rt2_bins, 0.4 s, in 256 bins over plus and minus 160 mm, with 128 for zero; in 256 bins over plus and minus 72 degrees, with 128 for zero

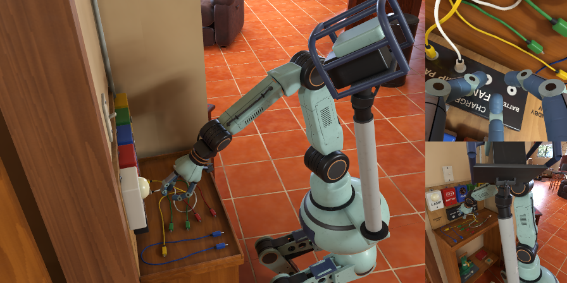R 548 53 115, 61 -8 -79, 11 99 -1, 25, tips 0 -21 147, 18 10 147, -18 10 147. Base. Camera 589 1074 966, -15 -82 -55, -98 21 -5

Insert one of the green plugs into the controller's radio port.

0 133 144 117 176 160 89 209 128 128 128 128 128 128 128 128 128 128 128 128
